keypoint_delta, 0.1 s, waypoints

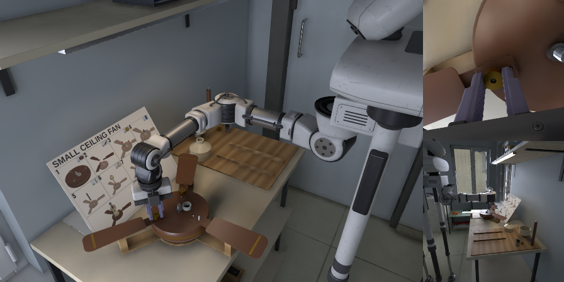R -189 732 705, 0 100 1, 95 0 31, 22. Base. Camera 1624, -1 55 84, 100 2 0

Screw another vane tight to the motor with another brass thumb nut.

R501500501520499515478499481 B500500500
